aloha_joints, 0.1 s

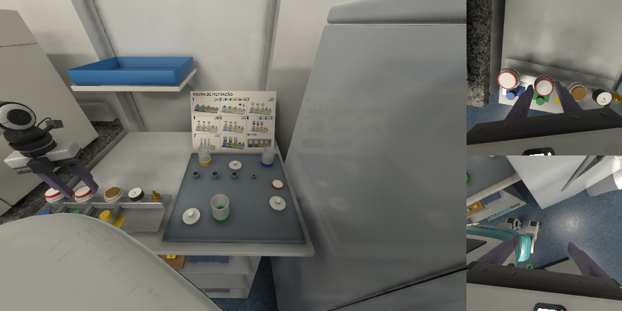R joints -9 113 71 140 153 -103 75, 161 -243 1179, 0 0 -100, 0 -100 0, 128. L joints 95 126 -91 105 88 -94 30, 154 629 962, 0 0 -100, 78 -63 0, 58. Torso joints 394. Base. Head 31 40. Camera 142 44 1373, 65 40 -64, 52 -85 0
[1.661, 2.208, -1.594, 1.837, 1.533, -1.636, 0.524, 0.45, -0.158, 1.968, 1.237, 2.447, 2.664, -1.797, 1.315, 1.00, 0.394, 0.000, 0.000, 0.000, 0.549, 0.699]

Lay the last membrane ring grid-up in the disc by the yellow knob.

[1.665, 2.202, -1.559, 1.849, 1.542, -1.674, 0.540, 0.45, -0.158, 1.968, 1.238, 2.444, 2.665, -1.799, 1.314, 1.00, 0.393, 0.000, 0.000, 0.000, 0.549, 0.699]
